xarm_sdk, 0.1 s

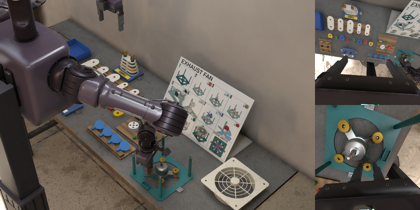R 302 -287 40, 0 0 -100, -95 -30 0, 29. L 511 115 467, 0 0 -100, 0 -100 0, 110. Base. Camera -576 -1173 1452, 55 52 -65, 68 -73 -1
right.set_servo_cartesian([301.7, -286.9, 40.2, -179.7, 0.1, -72.6])
right.set_gripper_position(224)
left.set_servo_cartesian([510.5, 114.5, 466.8, -179.9, 0.0, 0.0])
left.set_gripper_position(850)
base.move(0.0, 0.0, 0.0)

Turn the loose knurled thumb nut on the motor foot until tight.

right.set_servo_cartesian([301.8, -287.3, 40.4, -179.7, 0.2, -63.1])
right.set_gripper_position(237)
left.set_servo_cartesian([510.6, 114.5, 466.7, -179.9, 0.0, 0.0])
base.move(-0.1, -0.1, 0.0)
